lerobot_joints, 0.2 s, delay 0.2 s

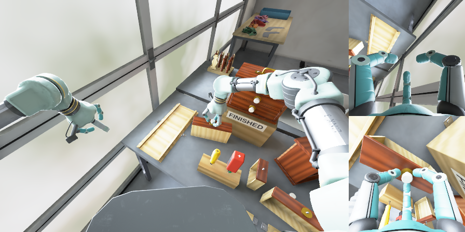R joints 91 28 -124 67 125 -70 162, 599 -254 922, 0 0 -100, -33 -95 0, 31, tips 0 -24 146, 21 12 146, -20 12 146. L joints 67 59 -61 120 108 -106 25, 485 270 1066, 28 -14 -95, -40 88 -25, 43, tips 0 30 132, 26 -14 132, -25 -15 132. Torso joints 477. Base. Head -4 47. Camera 107 -5 1512, 68 -5 -73, -7 -100 0
{"right_j1.pos": 91.3, "right_j2.pos": 28.1, "right_j3.pos": -124.1, "right_j4.pos": 66.6, "right_j5.pos": 125.0, "right_j6.pos": -70.2, "right_j7.pos": 162.5, "right_grip.pos": 22, "right_thumb_x.pos": 0.0, "right_thumb_y.pos": -24.0, "right_thumb_z.pos": 145.9, "right_index_x.pos": 20.5, "right_index_y.pos": 11.6, "right_index_z.pos": 145.8, "right_middle_x.pos": -19.9, "right_middle_y.pos": 12.0, "right_middle_z.pos": 145.8, "left_j1.pos": 66.6, "left_j2.pos": 58.6, "left_j3.pos": -61.0, "left_j4.pos": 119.5, "left_j5.pos": 107.8, "left_j6.pos": -105.6, "left_j7.pos": 25.3, "left_grip.pos": 30, "left_thumb_x.pos": 0.0, "left_thumb_y.pos": 29.9, "left_thumb_z.pos": 132.4, "left_index_x.pos": 25.9, "left_index_y.pos": -14.4, "left_index_z.pos": 132.0, "left_middle_x.pos": -25.4, "left_middle_y.pos": -14.5, "left_middle_z.pos": 132.3, "t1.pos": 477.2, "forward.pos": 0.0, "left.pos": 0.0, "turn_left.pos": 0.0, "pan.pos": -4.0, "tilt.pos": 47.0}

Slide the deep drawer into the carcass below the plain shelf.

{"right_j1.pos": 88.3, "right_j2.pos": 26.6, "right_j3.pos": -119.6, "right_j4.pos": 58.4, "right_j5.pos": 131.9, "right_j6.pos": -78.5, "right_j7.pos": 147.6, "right_grip.pos": 24, "right_thumb_x.pos": 0.0, "right_thumb_y.pos": -25.4, "right_thumb_z.pos": 147.0, "right_index_x.pos": 21.7, "right_index_y.pos": 12.7, "right_index_z.pos": 146.8, "right_middle_x.pos": -21.3, "right_middle_y.pos": 12.4, "right_middle_z.pos": 146.3, "left_j1.pos": 66.6, "left_j2.pos": 58.6, "left_j3.pos": -61.0, "left_j4.pos": 119.5, "left_j5.pos": 107.8, "left_j6.pos": -105.6, "left_j7.pos": 25.3, "left_grip.pos": 30, "left_thumb_x.pos": 0.0, "left_thumb_y.pos": 30.1, "left_thumb_z.pos": 132.4, "left_index_x.pos": 25.9, "left_index_y.pos": -14.5, "left_index_z.pos": 131.9, "left_middle_x.pos": -25.5, "left_middle_y.pos": -14.7, "left_middle_z.pos": 132.3, "t1.pos": 477.2, "forward.pos": -0.1, "left.pos": 0.1, "turn_left.pos": 0.0, "pan.pos": -4.1, "tilt.pos": 47.0}
